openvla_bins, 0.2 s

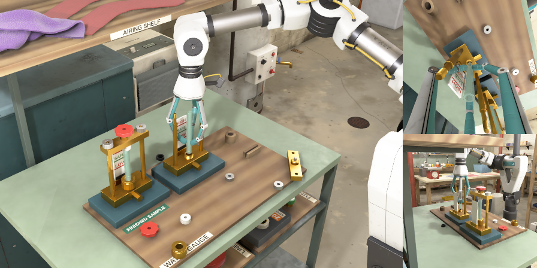R -34 15 1339, -3 83 56, -27 54 -80, 11, tips 0 -13 199, 11 6 199, -10 5 199. Base. Camera 889, 2 -83 -56

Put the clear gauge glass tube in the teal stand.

127 132 130 128 129 127 0 128 128 128 128 128 128 128 128 128 128 128 128
